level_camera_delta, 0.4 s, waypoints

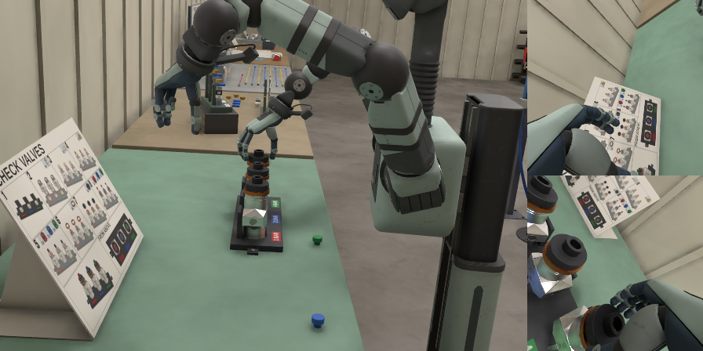R 10 406 1507, 0 100 2, -96 1 -27, 57, tips 13 4 104, 18 74 105, 3 74 106, -11 74 102. L -133 232 1045, 1 100 0, 76 -1 -65, 66, tips 13 0 105, 20 -79 106, 5 -78 106, -8 -34 55. Base. Camera 547, 2 29 96, 100 -5 0

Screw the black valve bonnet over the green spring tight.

R502501502499403499501t500499500i500500500m500500500r500500500 L500500500500500500499t500500500i500500500m500500500r500500500 B500500500
